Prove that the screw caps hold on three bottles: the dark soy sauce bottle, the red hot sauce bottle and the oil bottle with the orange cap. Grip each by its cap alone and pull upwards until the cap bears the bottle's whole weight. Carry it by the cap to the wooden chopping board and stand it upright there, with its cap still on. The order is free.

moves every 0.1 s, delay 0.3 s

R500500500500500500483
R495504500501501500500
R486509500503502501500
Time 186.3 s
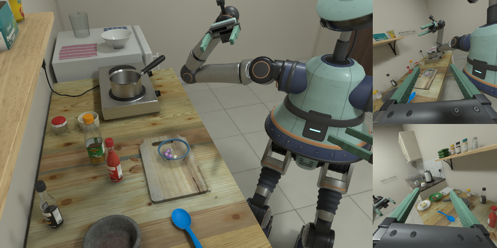C536 R520580458474506404410534526080e502638530 L592613396439507579578521559080e672655381

R474517500506504501500
R461526500508506501500
R455531500510507501500
R453533500510508501500
R452534500511508501500
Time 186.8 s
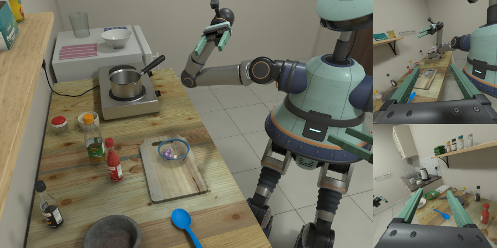C536 R512586458470512405411531532063e502642528 L592613396439507579578521559080e672655381

R453534499511508501500
R454534499511508500500
R455534499510508500500
R455535498510508500500
R455536496510508499500
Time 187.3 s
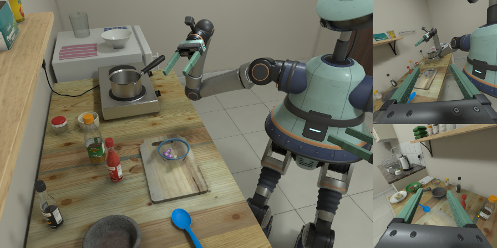C536 R486604457457529414416522550063e506655525 L592613396439507579578521559080e672655381

R456537495511508498500
R458537495510508498500
R460538493510508499500
R462538491510508498500
R465537488509508497500
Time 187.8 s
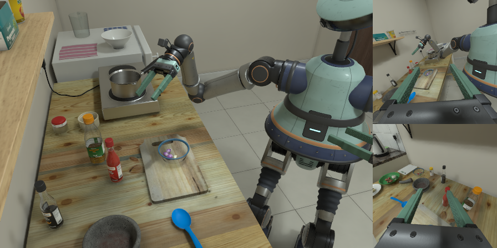C536 R462624455447546429424512564063e509660527 L592613396439507579578521559080e672655381

R469537485509508497500
R476529486507506498500
R484518490504504499500
R492508494502502500500
R497502497500501500500
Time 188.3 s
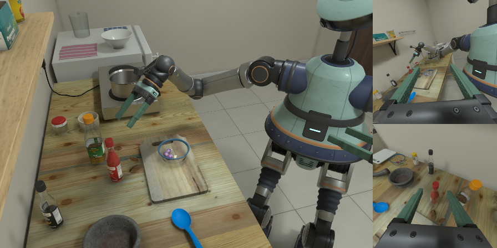C536 R443645449440560447434502575063e507656528 L592613396439507579578521559080e672655381

hold
hold
R500501499
R497505495500502500500
R493510491500505500500
R487515487500507500500
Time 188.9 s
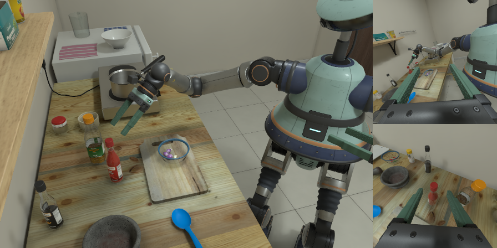C536 R440648447439561450437500577063e506653527 L592613396439507579578521559080e672655381

R483518484500508500500
R483518486500507500500
R486515489500505500460
R490510494500502500460
R494505496500500500460
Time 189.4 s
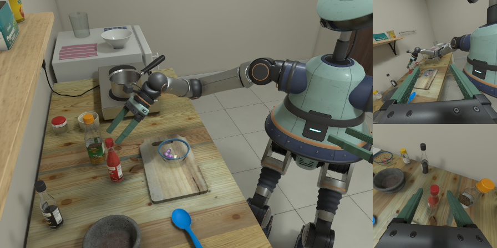C536 R435654441435562456444500583063e504653522 L592613396439507579578521559080e672655381

R497502499500500500460
R499501500500500500461
hold
hold
R500495500
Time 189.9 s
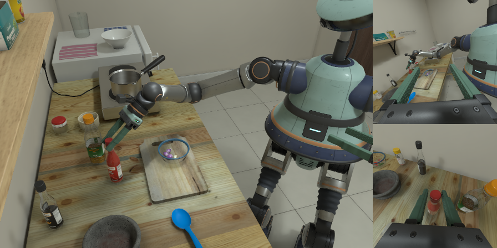C536 R430659438433562459447500585030e504654517 L592613396439507579578521559080e672655381

R500488500
R500476500
R501469500e494490490
R501472500
R501482499
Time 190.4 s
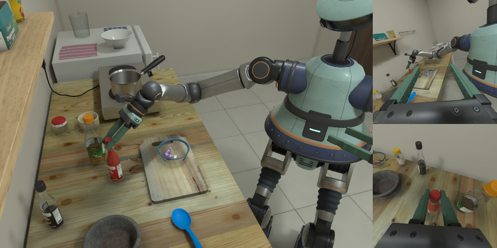C536 R430657438433562459447500585026e503653517 L592613396439507579578521559080e672655381

R500491500
hold
hold
R505498506500502500500
R511496514500504500500
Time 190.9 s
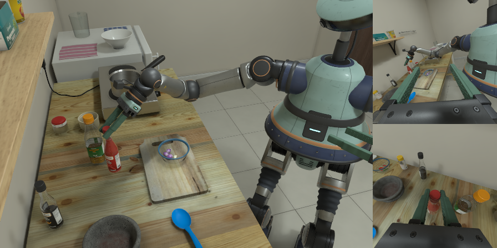C536 R430646438433562459448500585026e501649513 L592613396439507579578521559080e672655381

R519493526500506500500
R526493536500509500500
R530494541500510501500e511508528
R531496543501511500500e512512522
R531499543501511500500e513509524
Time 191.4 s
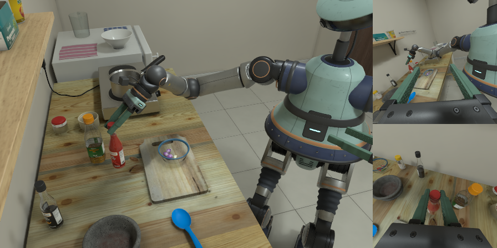C536 R434645444431562462452500588026e502649519 L592613396439507579578521559080e672655381

R530501543500511500500e515506527
R525506536500510500500e515505525
R520512528501509500500e514505522
R513519519501506500500e514507518
R507521511e514511512
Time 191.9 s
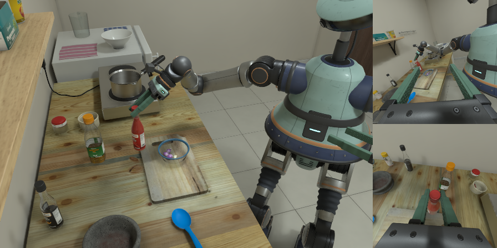C536 R451643466425561475469500595026e509654534 L592613396439507579578521559080e672655381

R502518505500501499500e511510506
R501512501500501500500
R500509500
R500507500
R500504500
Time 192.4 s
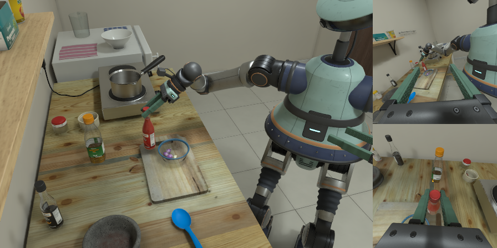C536 R457652475423561482478500597026e516658542 L592613396439507579578521559080e672655381

hold
hold
R500501500500500500537
R500500499
R500499499
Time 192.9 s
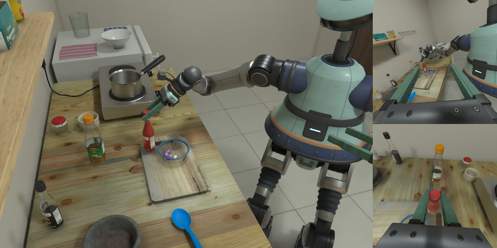C536 R457655475423561483478500598026e518660542 L592613396439507579578521559080e672655381

R500496500
R500490500
R500482498
R502473494500498500500
R505469488499495500500
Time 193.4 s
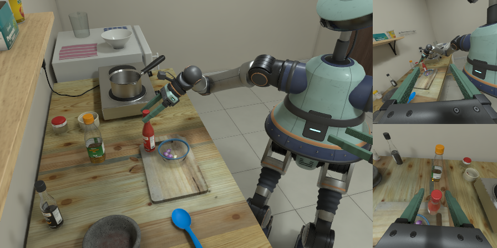C536 R457654475423561483478500598060e517660542 L592613396439507579578521559080e672655381

R508476480499490501500
R511486473500486501500
R512497468500483501500
R513504466499482501500
R514510466499481501500
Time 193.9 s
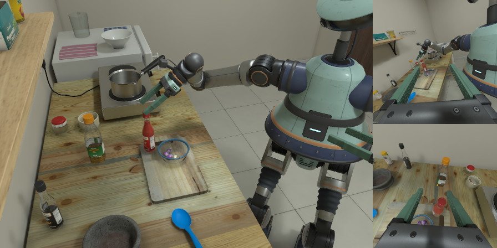C536 R459642468424560474468500595063e511651539 L592613396439507579578521559080e672655381

R513513467499481501500
R513515468499482501500
R513516468499482500477e502503501
R513516469499482500500
R513516470499481501500
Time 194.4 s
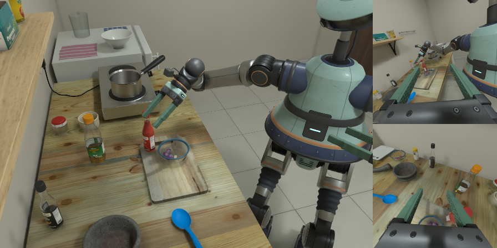C536 R467645450436559450438500579063e510652538 L592613396439507579578521559080e672655381

R513517470499481501500
R513517470499482501500
R513517470499482500500
R513518471499482500500
R513518471498481500500
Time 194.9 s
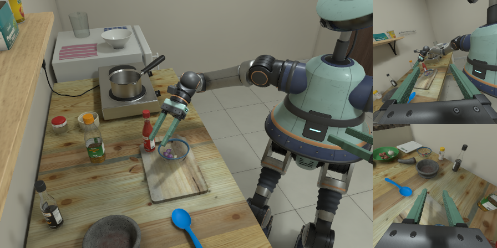C536 R474655434456557431415500553040e511654538 L592613396439507579578521559080e672655381

R513518471498481500500
R513518472499482500500
R513518473499482500500
R513519473499481500500
R513520473498481500500
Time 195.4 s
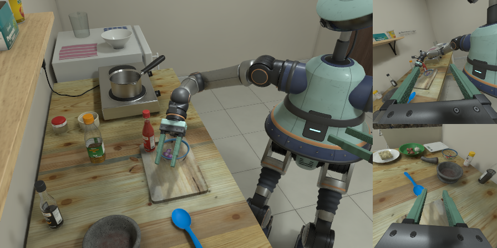C536 R481665418482556419402500522040e508651535 L592613396439507579578521559080e672655381

R513520474498482500500
R514520474499482500500
R514520474499481500500
R513520475498481500500
R512520477498483500500
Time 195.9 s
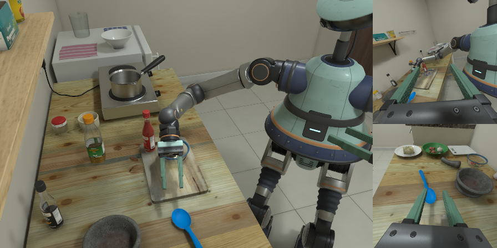C536 R488675403510554417401500488040e506658521 L592613396439507579578521559080e672655381

R511518480499485500500
R509514486499489500500
R505509492500493500500
R502504497500496501500
hold
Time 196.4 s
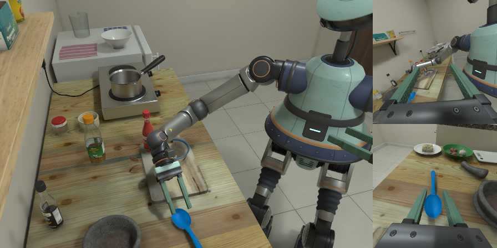C536 R495685391536553423409500457040e508664500 L592613396439507579578521559080e672655381

hold
hold
R502506496
R506512490
R509517484501500499500
R509518482
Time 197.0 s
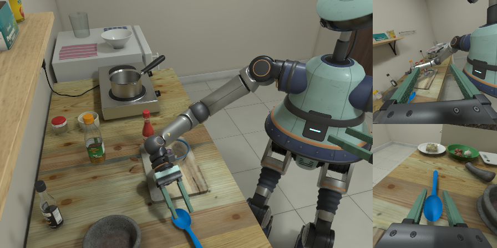C536 R496687390540553425412499453040e509664496 L592613396439507579578521559080e672655381

R509517483
R508514486500501500494
R505509490
R503505494500500500494
hold
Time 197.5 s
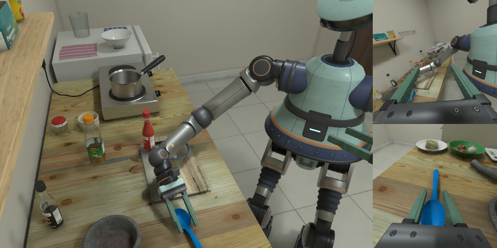C536 R500695382540553425412500453040e512667489 L592613396439507579578521559080e672655381

R500501500500500500494
hold
R500500500500500500494
hold
R500500500500500500494
